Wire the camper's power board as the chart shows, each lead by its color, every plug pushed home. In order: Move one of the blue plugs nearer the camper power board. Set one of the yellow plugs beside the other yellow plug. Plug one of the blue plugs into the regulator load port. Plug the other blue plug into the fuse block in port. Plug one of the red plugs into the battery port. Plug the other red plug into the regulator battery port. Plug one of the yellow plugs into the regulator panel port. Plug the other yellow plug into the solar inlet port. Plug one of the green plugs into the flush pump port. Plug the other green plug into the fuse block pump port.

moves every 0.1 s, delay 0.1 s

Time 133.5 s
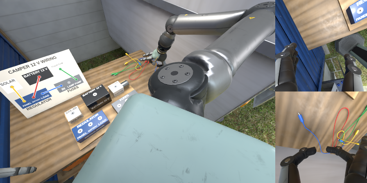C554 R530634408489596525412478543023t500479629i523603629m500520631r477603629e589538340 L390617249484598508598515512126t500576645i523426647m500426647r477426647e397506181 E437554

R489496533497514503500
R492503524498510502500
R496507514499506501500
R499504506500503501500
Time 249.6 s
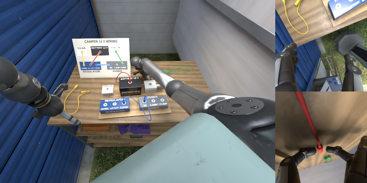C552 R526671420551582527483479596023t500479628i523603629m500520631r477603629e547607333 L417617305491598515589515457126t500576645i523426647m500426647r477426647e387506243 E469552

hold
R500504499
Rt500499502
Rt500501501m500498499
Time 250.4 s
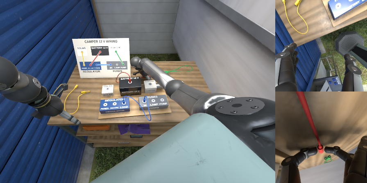C552 R526672420550582527483479596014t500482628i523603629m500514630r477603629e547607333 L417617306491598515589515457126t500576645i523426647m500426647r477426647e387506244 E469552

Rt500503500m500495500
Rt500503500m500495500
Rt500501499m500497498
Rt500506496i500497502m500489492r500495504
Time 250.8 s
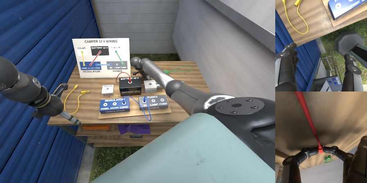C552 R526672420550582527483479596009t500484629i523603629m500511631r477603629e547607333 L417617305491598515589515457126t500576645i523426647m500426647r477426647e387506244 E469552

Rt500511493i500494505m500481486r500494505
Rt500513492i500493505m500479485r500494505
Rt500514492i500494505m500478485r500494505
Ri500494505m500477485r500494505
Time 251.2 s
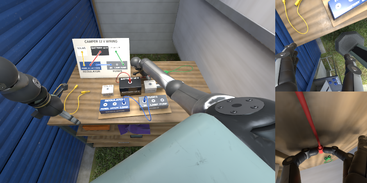C552 R526672420550582527483479596009t500485628i523596634m500511630r477596634e547607333 L417617305491598515589515457126t500576645i523426647m500426647r477426647e387506244 E469552

Ri500493505r500493505
Rm500477484r500493504
Ri500507494r500507494
Ri500511492r500511491
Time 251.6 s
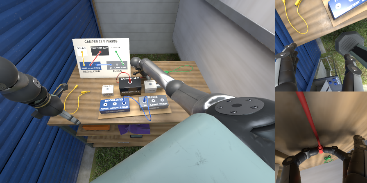C552 R526672420550582527483478596009t500485628i523590639m500511631r477589639e547607333 L417617305491598515589515457126t500576645i523426647m500426647r477426647e387506244 E469552

Ri500512491r500513490
Ri500507494
hold
Ri500502498r500502498
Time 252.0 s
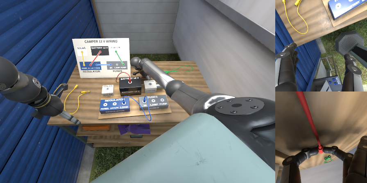C552 R526672420550582527483478596009t500485628i523601630m500511631r477602629e547607333 L417617305491598515589515457126t500576645i523426647m500426647r477426647e387506244 E469552

Ri500504496
hold
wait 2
R501493498
R501482499500499500500
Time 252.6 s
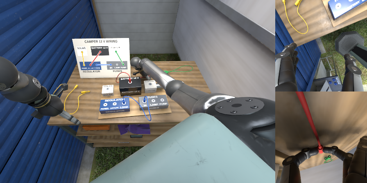C552 R526671420550582527483478596009t500485628i523603629m500511631r477603628e547607333 L417617305491598515589515457126t500576645i523426647m500426647r477426647e387506244 E469552

R502468500500494500500
R503458501499488500500
R504452503500480500500
R505452504501473499500
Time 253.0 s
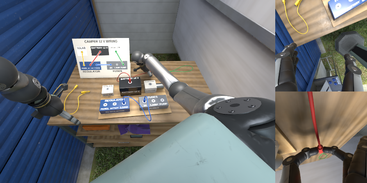C552 R526657421546582533470479593009t500485628i523603629m500511631r477603628e551609331 L418617305491598515589515457126t500576645i523426647m500426647r477426647e387506243 E469552

R505451505502470497500
R505451506503469495500
R502454506503469493500
R499455506505468491500
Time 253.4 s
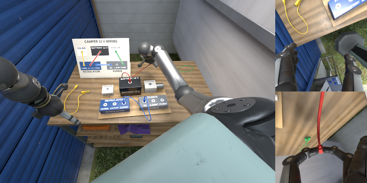C552 R528636424529579554431479569009t500485628i523603629m500511631r477604628e559612327 L417617305491598515589515457126t500576645i523426647m500426647r477426647e387506243 E469552

R494461505506468490500
R490463505506468488500
R486468505507469487500e523480512
R482471505508469486500e535472513
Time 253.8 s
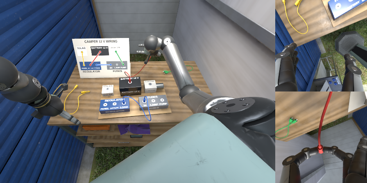C552 R523618428508569572402491520009t500485628i523603629m500511631r477604628e567608329 L417617305491598515589515457126t500576645i523426647m500426647r477426647e387506243 E469552

R480476503509470485500e540470509
R477480502510471485500
R474483502511471483500
R472484502513472483500
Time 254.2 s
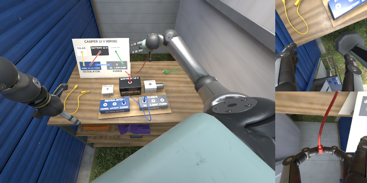C552 R514610430492559580402512481009t500485628i523603629m500511631r477604628e579599332 L417617305491598515589515457126t500576645i523426647m500426647r477426647e386506243 E469552

R470486502515474482500
R470488500516476482500
R469488498517477481500
R468488494518479479500
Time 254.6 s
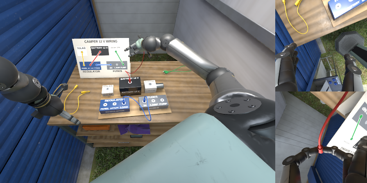C552 R501604431474546585424544453009t500485628i523603629m500511631r477604628e589589334 L417617305491598515589515457126t500576645i523426647m500426647r477426647e387506243 E469552

R466488489519482477500
R464488484519483475500
R463489477519485473500
R462490471519488472500
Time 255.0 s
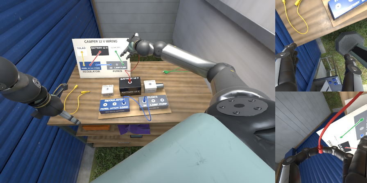C552 R484599424464532588465583456008t500485628i523603629m500511631r477604628e587584337 L417617305491598515589515457126t500576645i523426647m500426647r477426647e387506243 E469552

R460490464517490470500
R462491460516492468500
R463494455514492467500
R467497453512493468500
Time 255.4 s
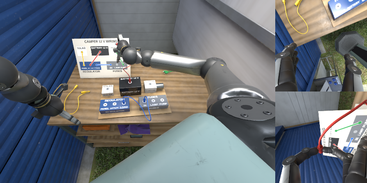C552 R467596408465527590514596476008t500485628i523603629m500511631r477604628e577580343 L417617305491598515589515457126t500576645i523426647m500426647r477426647e387506243 E469552

R473502451511494467500
R479508449511493464500
R486515448510492462500
R493521448508492463500
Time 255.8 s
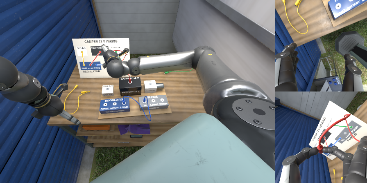C552 R459598389469529591557582494008t500485628i523603628m500511631r477604628e567573348 L417617305491598515589515457126t500576645i523426647m500426647r477426647e387506243 E469552

R501527450505491464500
R508532452504490464500
R513534455503489466500e496523493
R515535457503489468500
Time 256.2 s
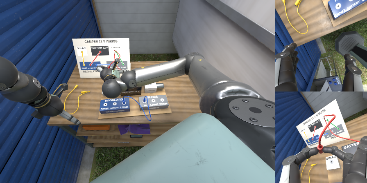C552 R461612365473538589593534513008t500485628i523603628m500511631r477604628e560582346 L417617305491598515589515457126t500576645i523426647m500426647r477426647e387506243 E469552

R514537459502490471500
R512540461500492474500
R505539471498498482500
R499537480496503491500
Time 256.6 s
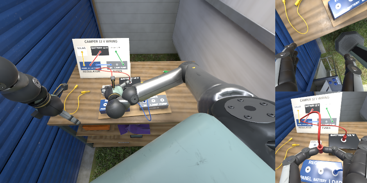C552 R466627351478545586597500525008t500485628i523604628m500511631r477604628e558589344 L417617305491598515589515457126t500576645i523426647m500426647r477426647e387506244 E469552

R495530489496505498500
R495525493496506501500
R496518496497506502500
R497512497498505502500
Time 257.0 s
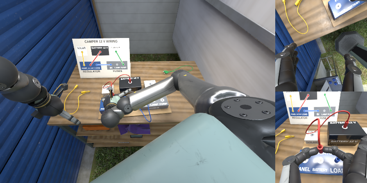C552 R464640346486551585598498517008t500485628i523604628m500511631r477604628e551597340 L417617305491598515589515457126t500576645i523426647m500426647r477426647e387506244 E469552

R498508498
R499504499500501501500
R499501499
hold
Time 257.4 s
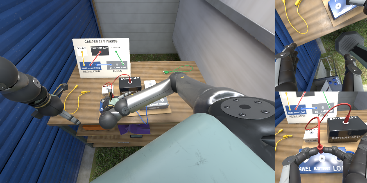C552 R463643346488551585599500514008t500485628i523604628m500511631r477604627e548600338 L417617305491598515589515457126t500576645i523426647m500426647r477426647e387506244 E469552

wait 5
R501499500
Re499497502
hold
hold
